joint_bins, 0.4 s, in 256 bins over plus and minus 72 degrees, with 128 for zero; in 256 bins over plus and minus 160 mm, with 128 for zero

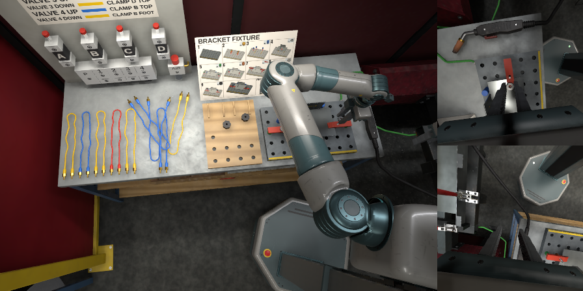R joints 83 43 -93 125 -99 87 -118, 486 -184 160, 0 0 -100, -34 94 0, 46. L joints 81 33 -97 112 -102 83 10, 530 122 112, -1 1 -100, -94 -33 1, 21. Torso joints 790. Base. Camera -40 532 1199, 29 6 -96, 24 -97 2

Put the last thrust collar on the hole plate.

128 128 128 128 128 128 128 92 125 126 127 125 125 126 128 1 128 128 128 128
